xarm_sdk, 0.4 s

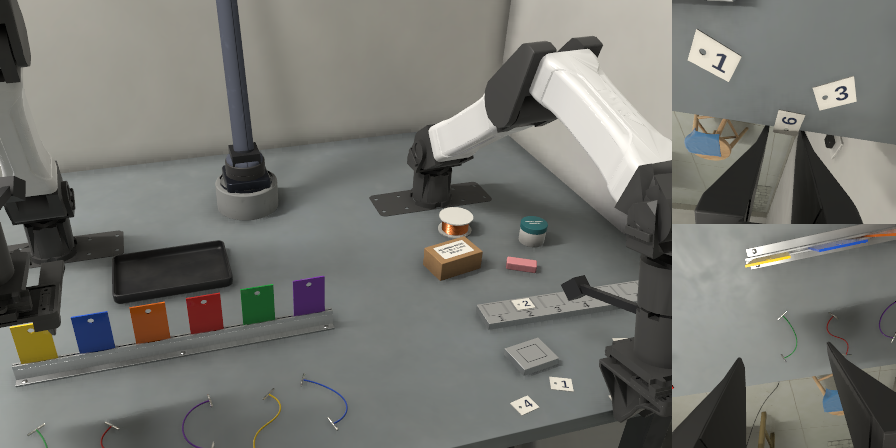R 397 -296 128, 7 1 -100, -2 100 1, 75. L 558 332 5, 25 1 -97, 2 100 1, 27. Camera 985 -131 582, -81 23 -53, 27 96 1
right.set_servo_cartesian([397.4, -296.2, 128.1, 179.5, 3.7, -178.9])
right.set_gripper_position(850)
left.set_servo_cartesian([558.2, 331.7, 5.2, 179.3, 14.6, 178.7])
left.set_gripper_position(301)

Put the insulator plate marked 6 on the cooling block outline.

right.set_servo_cartesian([397.2, -296.1, 127.9, 179.5, 3.7, -178.9])
left.set_servo_cartesian([557.1, 331.4, 10.2, 179.4, 14.5, 178.7])
